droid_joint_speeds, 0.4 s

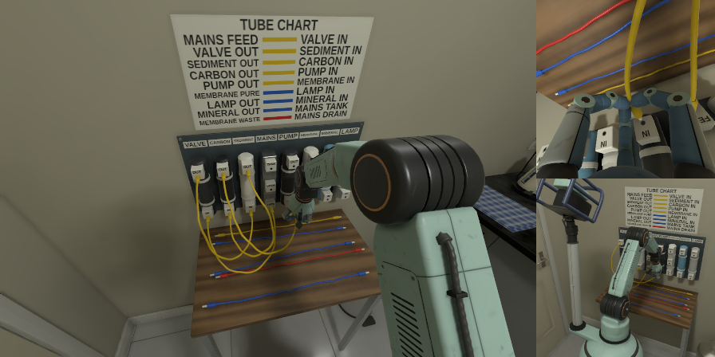R joints -1 29 94 0 34 -39, 580 10 962, 26 1 -97, 74 64 20, 1, tips 0 -1 132, 11 10 132, -8 4 132. Torso joints 281. Base. Head -8 36. Camera 59 198 1547, 80 -11 -59, -14 -99 0

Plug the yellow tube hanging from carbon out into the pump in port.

[0.02, 0.10, -0.21, 0.05, 0.18, -0.11, 0.96, 0.000, 0.000, 0.000, 0.000, 0.000, 0.000, 0.000, 0.000, 0.000, 0.000, 0.000, 0.000, 0.000, 0.00, 0.00]
